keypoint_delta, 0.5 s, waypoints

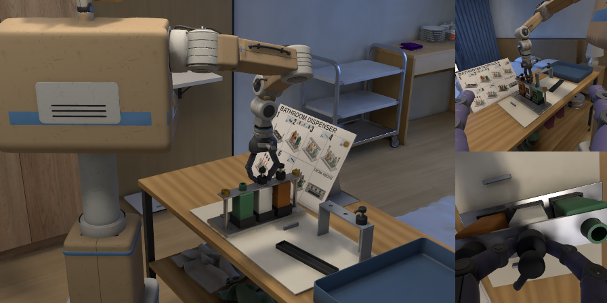R 111 797 1750, 0 100 0, -95 0 -30, 27, tips 0 -22 146, 0 22 146. L -489 524 1803, 99 7 -15, -16 7 -99, 126, tips 0 75 146, 0 -74 147. Base. Camera 1784, 0 37 93, 100 0 0

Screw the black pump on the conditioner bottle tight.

R500499501479500462522500535t500520492i500472488 L500500500500500500500500500 B500500500
